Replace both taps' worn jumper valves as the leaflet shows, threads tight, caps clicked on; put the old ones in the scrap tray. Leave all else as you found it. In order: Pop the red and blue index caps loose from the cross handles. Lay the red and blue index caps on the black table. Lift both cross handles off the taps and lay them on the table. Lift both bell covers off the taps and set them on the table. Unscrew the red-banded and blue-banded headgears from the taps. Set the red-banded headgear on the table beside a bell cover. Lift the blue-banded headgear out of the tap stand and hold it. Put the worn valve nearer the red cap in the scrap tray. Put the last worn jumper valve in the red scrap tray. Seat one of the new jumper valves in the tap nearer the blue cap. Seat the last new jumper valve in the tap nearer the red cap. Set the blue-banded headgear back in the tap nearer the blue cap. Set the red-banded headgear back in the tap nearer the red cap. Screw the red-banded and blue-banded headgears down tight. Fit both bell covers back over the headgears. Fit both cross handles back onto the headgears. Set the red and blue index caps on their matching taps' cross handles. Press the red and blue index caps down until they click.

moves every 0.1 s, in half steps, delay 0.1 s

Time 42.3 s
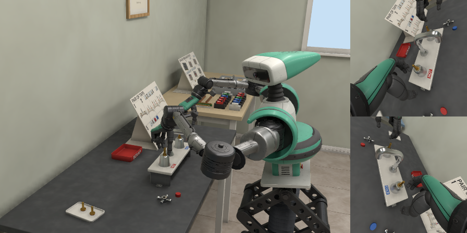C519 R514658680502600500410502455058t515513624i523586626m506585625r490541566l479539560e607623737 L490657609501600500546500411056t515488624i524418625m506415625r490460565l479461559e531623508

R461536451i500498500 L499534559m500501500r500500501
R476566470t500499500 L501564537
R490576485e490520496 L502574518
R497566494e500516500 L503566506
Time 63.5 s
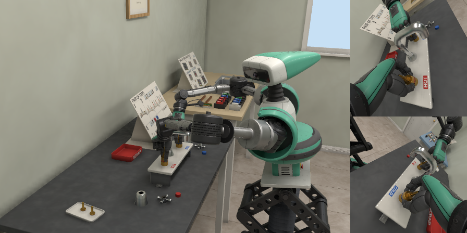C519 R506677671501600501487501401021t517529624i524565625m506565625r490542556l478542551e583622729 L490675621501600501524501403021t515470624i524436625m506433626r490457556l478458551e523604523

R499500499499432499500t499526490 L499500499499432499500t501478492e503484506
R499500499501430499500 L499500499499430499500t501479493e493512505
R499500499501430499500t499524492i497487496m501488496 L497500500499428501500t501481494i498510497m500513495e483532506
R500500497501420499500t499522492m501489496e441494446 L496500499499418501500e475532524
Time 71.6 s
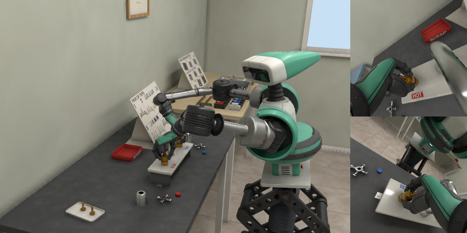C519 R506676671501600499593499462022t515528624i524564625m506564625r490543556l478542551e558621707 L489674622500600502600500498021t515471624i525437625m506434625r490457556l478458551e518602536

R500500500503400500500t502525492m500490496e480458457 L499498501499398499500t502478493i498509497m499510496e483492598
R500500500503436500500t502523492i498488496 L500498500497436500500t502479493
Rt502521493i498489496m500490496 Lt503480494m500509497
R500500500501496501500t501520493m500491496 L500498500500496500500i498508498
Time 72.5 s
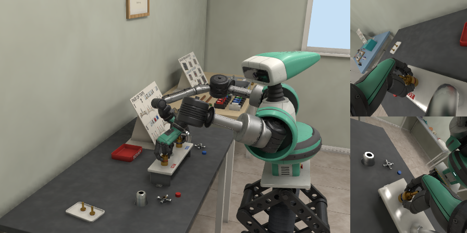C519 R506676671501600501598499520022t515528624i524565625m506565625r490543556l478542551e553614698 L489674622499600502584500554021t514472624i524437625m506433625r490457556l478458551e514600554

R500500503500514500500t500499500 L501498499500512500500t500501500i500499500m500499500
R500500503500524500500t500499500i500502500m500502500 L503498500500524500500t499502500i499498500m500498500e505492480
R500500500500556500500t501498500i500502500m500502500 L501500499500556500500t499502500i500498500m500498500
R500500500501590501500t501496500i500505500m500505500r500499501l500499501e520510535 L501500499499590499500t500505500i500494500m500495500r500501501l500501501e517498417
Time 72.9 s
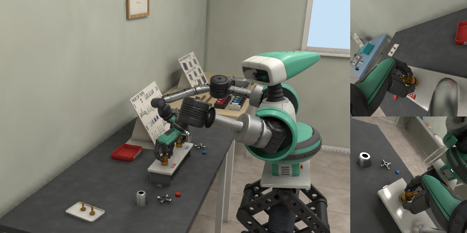C519 R506676671501600501599499513025t514526624i524566625m506566625r490543556l478542551e554615699 L489674622499600502588500547025t515474624i525435625m506432625r490457556l478458551e514599552

R501498499500606500500t501496500r500499502 L503498497500606500500t500504500i500495500m500497500r500501502
R503498500500608500500r500498506l501498505e543502562 L503498497500608500500m500499500r500502506l500501504e529516398
R501500501500606500500t500499500r500499504l501499503 L501500496500606500500r500501504
R501498501499602501500r500499507l501499505e564494570 L501500496501602499500t501500500r500503504l501501506e531520425
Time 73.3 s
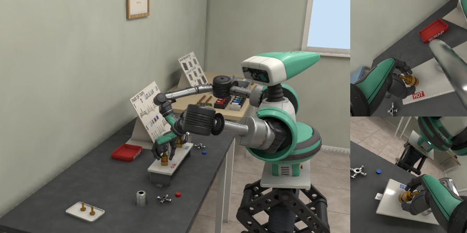C519 R506676671502600502581500441035t515522624i524572625m506571625r490542559l478540553e560617709 L489674622500600501596500474035t514478624i524429625m506428625r490458558l478459552e519601533

R503500500497592500500l500499504 L500500497503592500500r500501505
R500498500497582500500r500499503l500499504 L499498499503580500500l501501504
R500498500499576501500r500500502e561488546 L499500499503576500500r500499503
R500498500500574503500r500500501 L499498501503574500500e497538489
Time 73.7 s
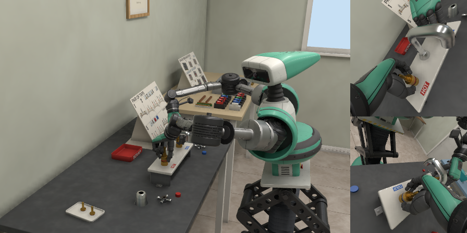C519 R506677671503600501525500403035t515522624i524572625m506572625r490540565l478539559e572616722 L490674621500600500558500418035t515478624i524429625m506428625r490460565l479461558e524605521

R501498499499574501500 L499498501501574499500e487560499
R501498499499576501500 L500500500501576499500e483572506
R500498500500580503500 L499500499501580499500e478564523
R501500499500586500500 L499502499500586500500
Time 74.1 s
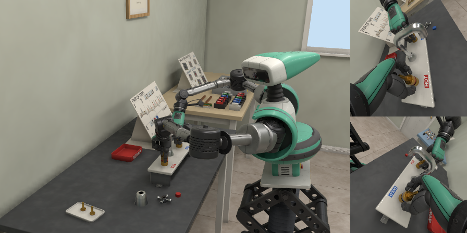C519 R506676671502600501469501405035t515522624i524572625m506572625r490540566l478539560e584612729 L489674621500600500505500400035t515478624i524429625m506428625r490460566l479461559e522616521

R501498499500580500500e533444500 L500500500500582500500
R501498499499570501500 L500498503501572499500
R501498499499564501500 L499498501500564500500
R501500499500564500500e502466489 L499500501499564501500
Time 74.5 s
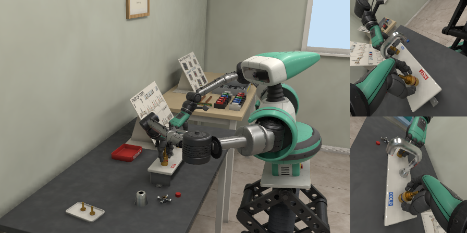C519 R506677671502600500421502438035t515522624i524572625m506572625r490540566l478539560e591601729 L489674621500600501449501414035t515478624i524429625m506428625r490460566l479461559e516623531

R501500499501568499500e494500497 L499500501499568501500
R500498500501572499500e487526505 L499500501499570499500
R499498501501578501500e475536501 L499500501499576499500e485490576
R497498500501592501500 L497500500499590501500
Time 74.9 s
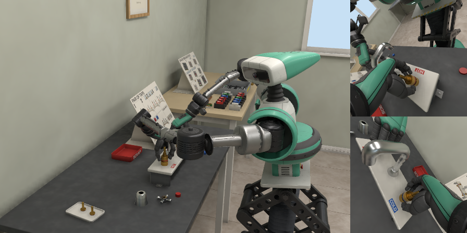C519 R507677671502600500403502477035t515522624i524572625m506572625r490540566l478539560e591600728 L489674621500600501417500444035t515478624i524429625m506428625r490460566l479461559e512624544

R499498499500604500500 L497500500500602503500e492488591
R500498497500608500500 L499500501499606501500e501478588
R500498497501608499500 L497498500497608503500e506460576
R500498500503608497500 L497498500497608503500e509456560
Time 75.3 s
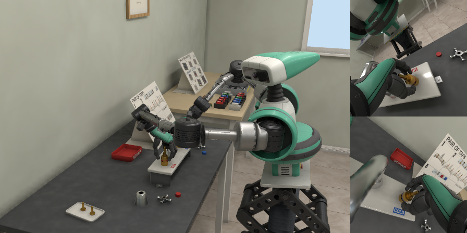C519 R506676671501600499416501554035t515522624i524572625m506572625r490540566l478539560e578600722 L488675621500600501402500520035t515478624i524429625m506428625r490460566l479461559e510621562

R501500499503592497500 L499500499497590503500
R503500497501550499500 L500498500499550501500e503482517
hold
R501498501501502499500
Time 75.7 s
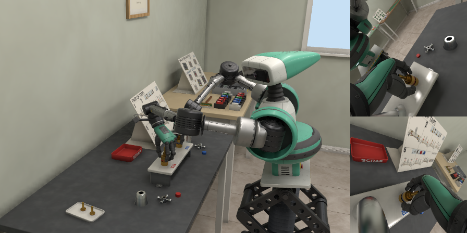C519 R506676671500600500463500593035t515522624i524572625m506572625r490540566l478539560e566600711 L488675621500600501432499573035t515478624i524429625m506428625r490460566l479461559e511615571

hold
hold
R500500500500498500500t500504500i500495500m500495500 L499500499499496501500t500496500i500505500m500505500
R500498500500494500500t500505500 L499500499500494500500
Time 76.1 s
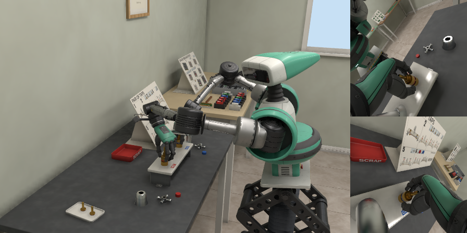C519 R506676671501600500464500593035t515522624i524572625m506572625r490540566l478539560e566600711 L488674621500600501432499574035t515478624i524429625m506428625r490460566l479461559e511614571

R500498500500494500500i500494500m500495500 L500500500500494500500t500496500i499505500m500505500
R500498500500494500500t500504500i500495500m500496500 L500500500500494500500t500496500i499504500m500500499
R500500500500490500500t500504500i499499500m500499500 L500500500500490500500i500501500
R500500500500480500500t500508498i499494498m500495498 L500500500500480500500t500499500m500502499
